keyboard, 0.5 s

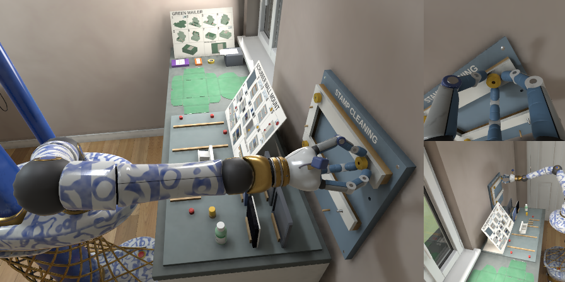R 276 405 363, 100 0 9, 4 90 -43, 30, tips 0 -24 146, 19 12 146, -19 13 146. Base. Camera 801, -3 67 74, 100 4 0

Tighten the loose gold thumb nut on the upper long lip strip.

> k57 l5 z4 thumb 0 -2 1 index 2 1 1 middle -2 0 1
